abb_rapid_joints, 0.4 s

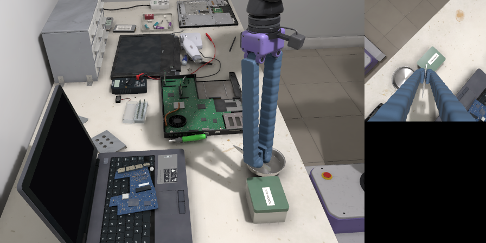R joints -26 48 89 14 41 -112, 719 404 119, -3 16 -99, 80 59 7, 2. Torso joints 193. Camera 931 1051 748, -3 -78 -62, -100 6 -2
MoveAbsJ [-25.6,47.8,89.3,14.2,41.3,-111.6], vmax, fine, tool0;
g_MoveTo 1.9;
Set_torso [193.3];

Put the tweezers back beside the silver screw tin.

MoveAbsJ [-32.7,49.0,89.6,9.6,36.3,-102.5], vmax, fine, tool0;
g_MoveTo 0.0;
